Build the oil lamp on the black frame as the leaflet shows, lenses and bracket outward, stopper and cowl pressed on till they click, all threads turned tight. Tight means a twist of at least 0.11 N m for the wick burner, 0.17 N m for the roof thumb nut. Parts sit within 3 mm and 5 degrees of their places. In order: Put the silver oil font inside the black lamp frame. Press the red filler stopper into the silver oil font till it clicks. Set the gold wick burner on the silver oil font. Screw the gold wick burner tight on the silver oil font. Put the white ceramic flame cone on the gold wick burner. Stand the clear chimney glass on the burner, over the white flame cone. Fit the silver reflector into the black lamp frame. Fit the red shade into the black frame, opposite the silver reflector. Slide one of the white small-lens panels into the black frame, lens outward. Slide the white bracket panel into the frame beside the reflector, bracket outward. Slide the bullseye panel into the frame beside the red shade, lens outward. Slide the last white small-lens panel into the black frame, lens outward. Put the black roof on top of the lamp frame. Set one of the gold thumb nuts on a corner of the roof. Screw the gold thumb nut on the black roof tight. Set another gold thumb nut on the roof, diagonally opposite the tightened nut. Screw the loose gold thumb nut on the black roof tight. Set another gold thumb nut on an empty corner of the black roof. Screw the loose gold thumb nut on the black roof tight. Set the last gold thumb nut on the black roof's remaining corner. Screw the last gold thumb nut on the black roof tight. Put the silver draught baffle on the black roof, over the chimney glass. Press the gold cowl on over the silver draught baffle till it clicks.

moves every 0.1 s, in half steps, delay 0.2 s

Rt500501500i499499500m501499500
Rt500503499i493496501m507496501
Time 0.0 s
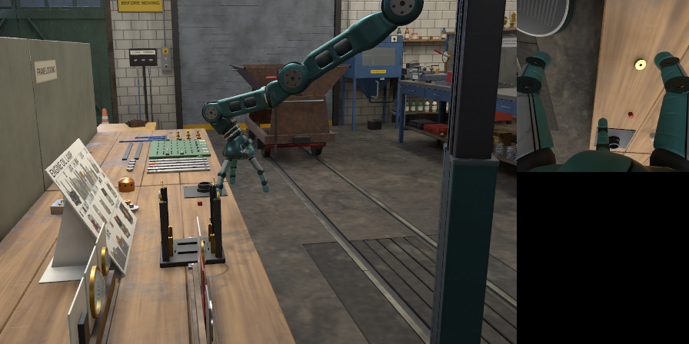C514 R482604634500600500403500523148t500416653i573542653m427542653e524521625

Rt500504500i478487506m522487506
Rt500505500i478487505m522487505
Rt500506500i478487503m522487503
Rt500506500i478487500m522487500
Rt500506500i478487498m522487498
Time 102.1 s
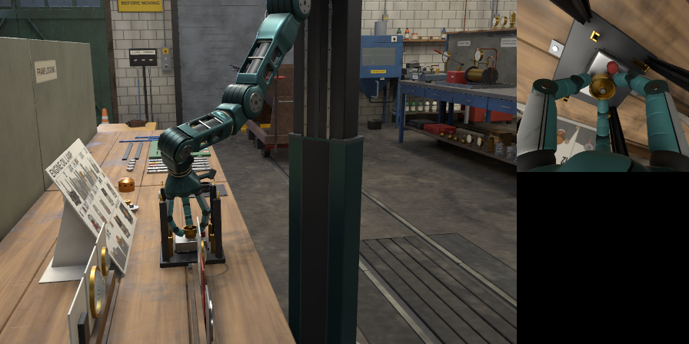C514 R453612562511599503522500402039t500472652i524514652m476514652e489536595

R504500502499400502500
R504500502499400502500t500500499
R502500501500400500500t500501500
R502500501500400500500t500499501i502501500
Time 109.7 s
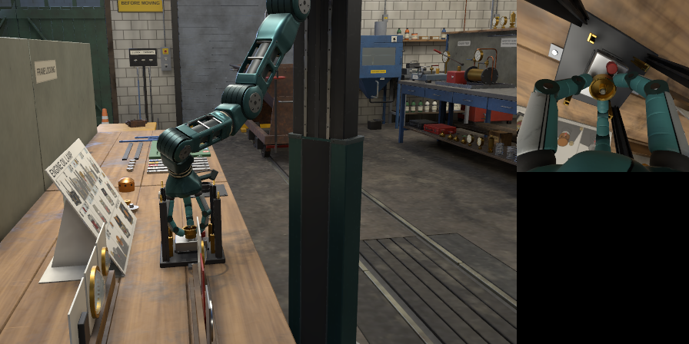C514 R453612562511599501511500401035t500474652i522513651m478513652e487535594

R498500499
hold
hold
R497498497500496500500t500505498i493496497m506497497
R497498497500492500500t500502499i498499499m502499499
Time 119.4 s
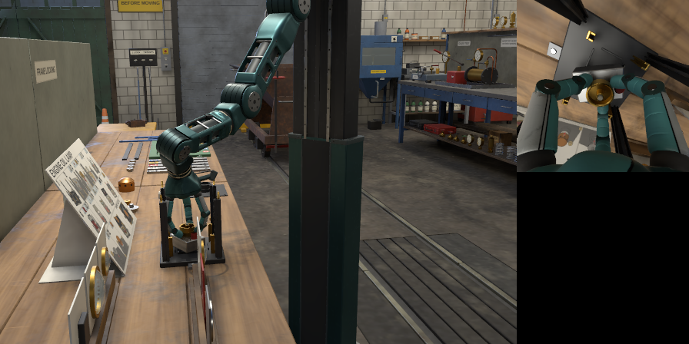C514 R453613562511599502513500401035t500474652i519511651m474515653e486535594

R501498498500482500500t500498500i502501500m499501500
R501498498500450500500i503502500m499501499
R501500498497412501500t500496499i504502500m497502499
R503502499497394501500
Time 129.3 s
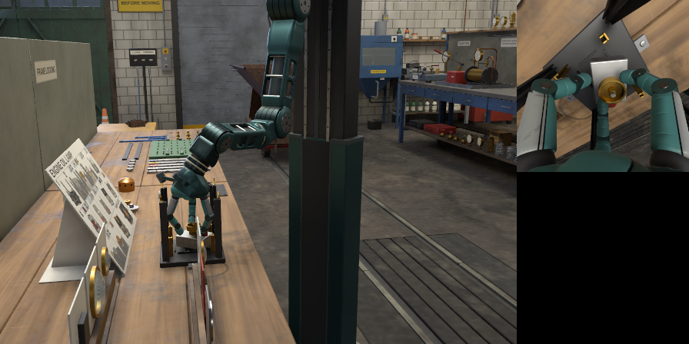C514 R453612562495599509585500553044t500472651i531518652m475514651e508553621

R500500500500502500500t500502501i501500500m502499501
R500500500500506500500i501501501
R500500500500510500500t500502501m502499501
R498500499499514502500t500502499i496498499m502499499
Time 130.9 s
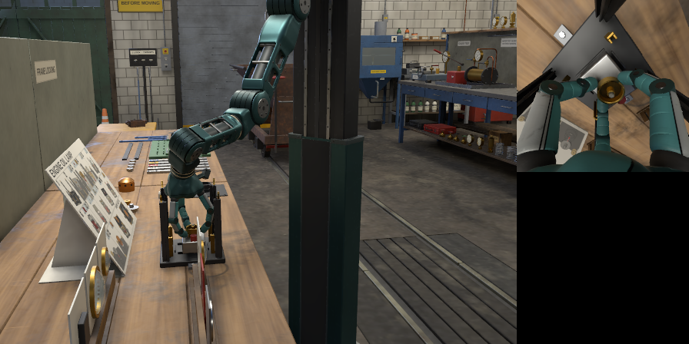C514 R453612562510599503520500402033t500482649i528516652m478512652e489537595

hold
hold
hold
hold
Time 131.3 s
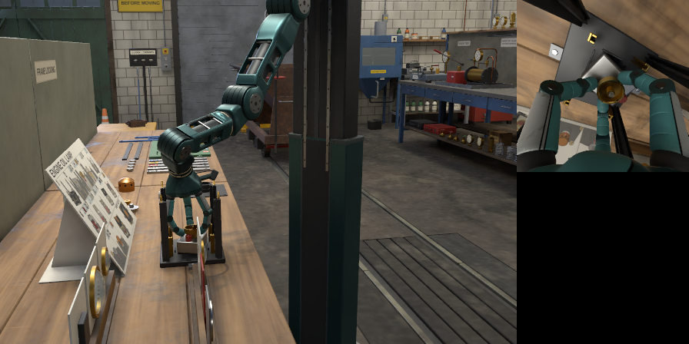C514 R453612563510599501511500401033t500482649i528516652m478512652e487536595

R502500496500496500500
R502500496500492500500t500496501i492495498m505497498
R502500496500488500500t500490503i496498500m499501500
R503500499500478500500t500486503i499500500m494503501
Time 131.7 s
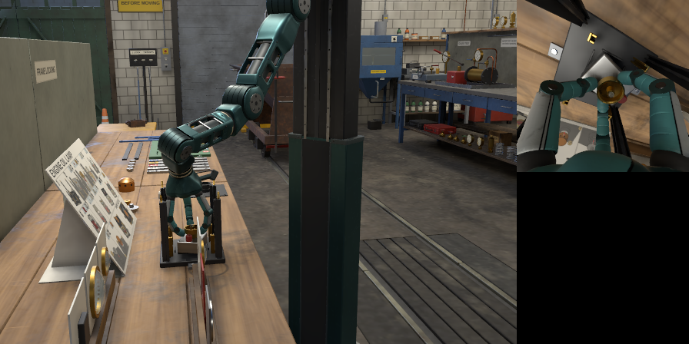C514 R453612562510599502515500401035t500480650i529517652m478513652e488536594

R503500499500448500500m494504501
R501500498500418500500m495503501
R500500500500406500500
R502500501500406500500m499500500
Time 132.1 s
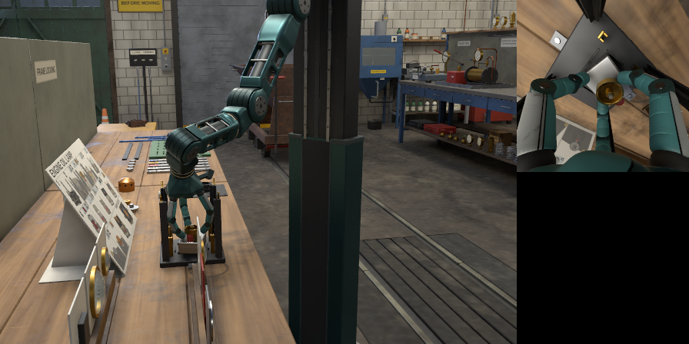C514 R454612562509599506558500418048t500468652i528516652m472516653e493539597

R502500501500404500500
R502502501500404500500
R504504502500404500500m501499499
R504506502500410500500
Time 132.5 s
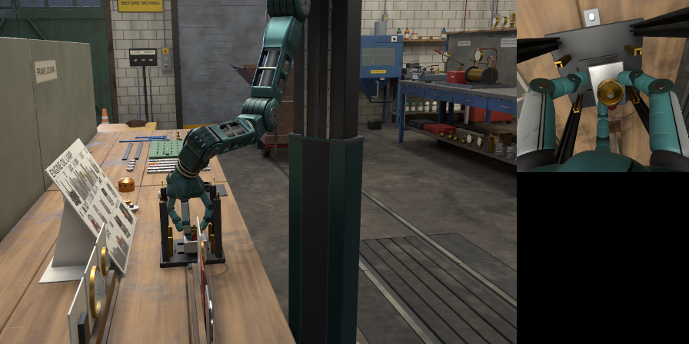C514 R453612561503599510597500477048t500468652i528516652m471517652e501547607

R506510505500444500500
R511510509501480498500
Rm495503503
hold
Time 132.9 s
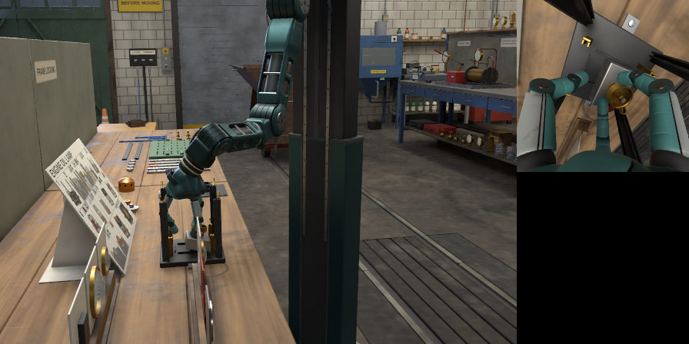C514 R452611561498600509599501510045t500468652i528516652m476514650e505550613

Rt500503500i498499500m497502503
R513512510503502497500t500505500i496498500m500500502
R515512511503504497500t500505500
R515512511503504497500t500505500i496498500m501499502
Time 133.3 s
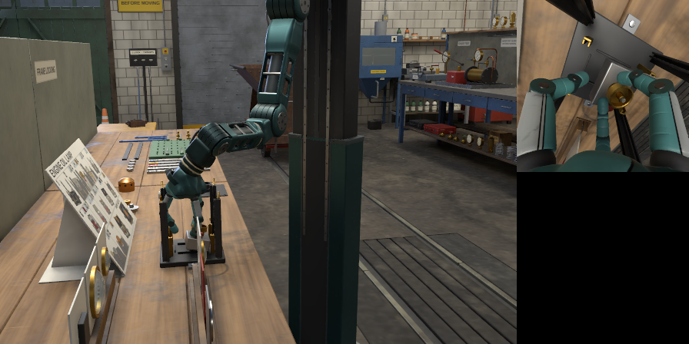C514 R452611560498600509600501509040t500471652i526515652m477513651e505550613

R513514510503506497500t500505500i501500500
R513514510505510498500t500503500m502499501
R513514510505514498500m502499501
R511512509503522497500t500504498i492496497m504498499
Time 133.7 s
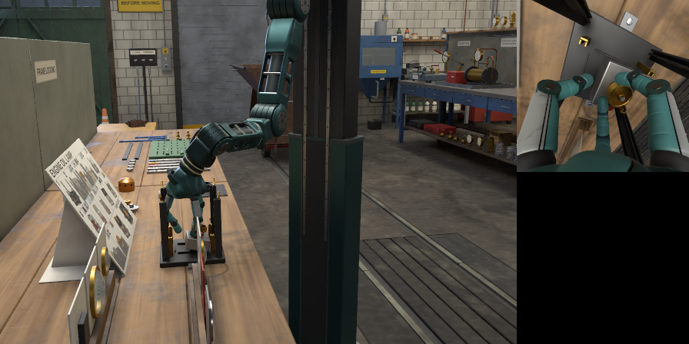C514 R453611561499600509600501504036t500476652i526515653m478513651e505550613

R509512509503532497500t500510495i483490493m511494495
R506512505503534497500t500516492i475486488m518490490
R506508501503530499500t500514493i476486488m519489490
R507506499503530499500t500508497
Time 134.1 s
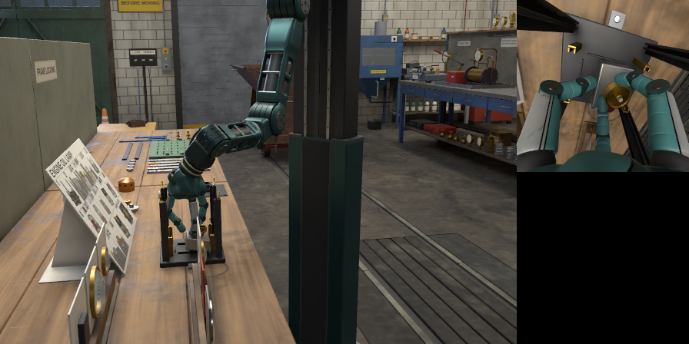C514 R453612562501599510599500484024t500486648i524514651m482511649e503549610

R505506498501528498500t500502500
R505506498501518498500t500499501
Rt500498501i479488489m517490492
Rt500483507i496498501m498501503
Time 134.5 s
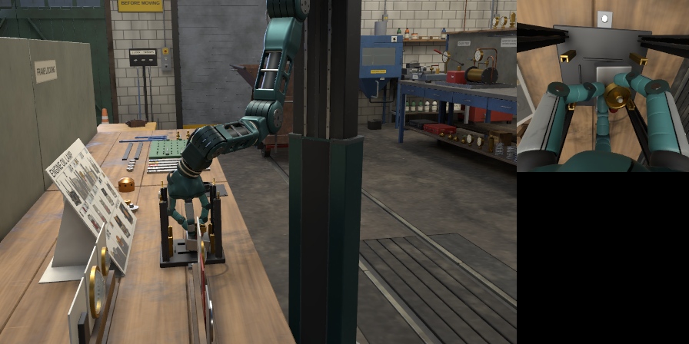C514 R453612562503599510595500468020t500494645i523513651m481511649e501547607

R505506498500504500500t500484507m498501504
Ri494497501m498501504
Rt500496502i492496499
Rt500495501i494497499m495503503
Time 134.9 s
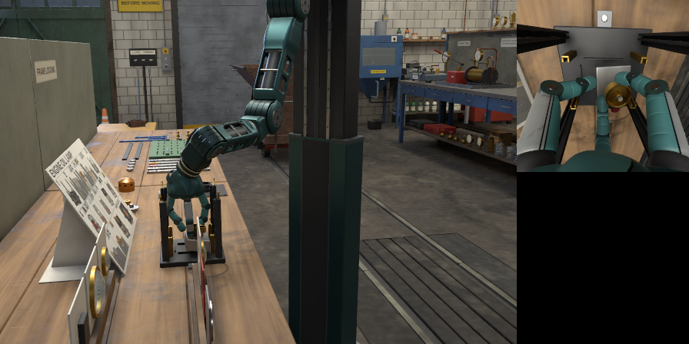C514 R453612562503599510595501467032t500478652i525514654m480511652e501547607

Rt500490500i500500498m490506502
R512506499t500492500m488507502
Rt500495500i502501498m488507502
R511502500i502501498
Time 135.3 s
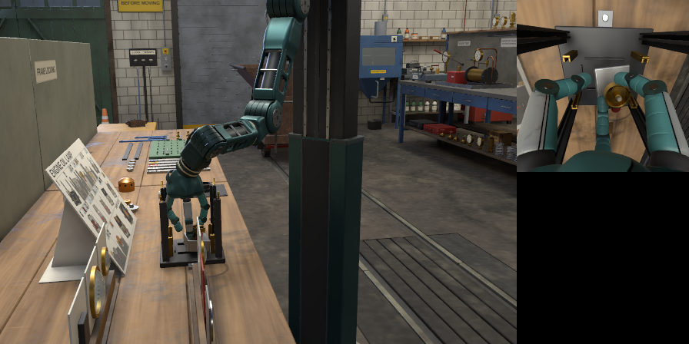C514 R453612562502600510594501467041t500469652i524514653m476514652e501547607

R508478501i503501499m493504501
R504452502m497502500
R500460500i502501501m500500499
Rm505497499
